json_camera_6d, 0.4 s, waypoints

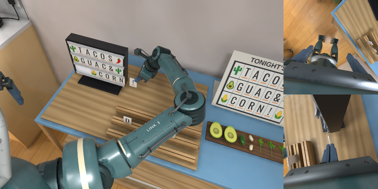R -21 -74 925, -49 41 77, 30 -75 59, 1. L -398 28 515, -6 60 80, 95 -21 23, 110. Base. Camera 832, 7 -60 -80
{"right": {"position": [-0.021, -0.074, 0.925], "rotation": [-0.819, -0.522, -0.240, 0.303, -0.747, 0.591], "gripper": 0.001}, "left": {"position": [-0.398, 0.028, 0.515], "rotation": [-0.302, -0.772, 0.558, 0.951, -0.205, 0.231], "gripper": 0.110}, "base": [0.000, 0.000, 0.000]}

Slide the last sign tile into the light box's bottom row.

{"right": {"position": [-0.037, -0.073, 0.933], "rotation": [-0.819, -0.522, -0.240, 0.304, -0.748, 0.590], "gripper": 0.000}, "left": {"position": [-0.398, 0.028, 0.515], "rotation": [-0.303, -0.772, 0.559, 0.951, -0.205, 0.231], "gripper": 0.110}, "base": [0.000, 0.000, 0.000]}
